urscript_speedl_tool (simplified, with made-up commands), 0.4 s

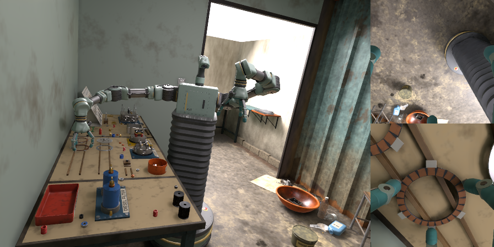R -557 525 1263, 1 100 -1, 78 -1 -63, 94, tips 0 -55 147, 49 27 147, -48 27 146. L 282 207 1136, 0 100 0, -99 0 10, 142, tips 0 82 147, 71 -41 147, -71 -41 147. Base. Camera 550, 3 24 97, 99 -13 0

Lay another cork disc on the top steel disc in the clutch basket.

right: speedl(in_tool([0.037, 0.038, -0.140, 0.01, 0.00, -0.06]), a=5)
right: rq_move(112)
right: set_thumb([0.000, 0.000, 0.000])
right: set_index([0.000, 0.000, 0.000])
right: set_middle([0.000, 0.000, 0.000])
left: speedl(in_tool([0.000, 0.001, 0.000, 0.00, 0.00, 0.00]), a=5)
left: rq_move(0)
left: set_thumb([0.000, 0.000, 0.000])
left: set_index([0.000, 0.000, 0.000])
left: set_middle([0.000, 0.000, 0.000])
set_base([0.000, 0.000, 0.000])
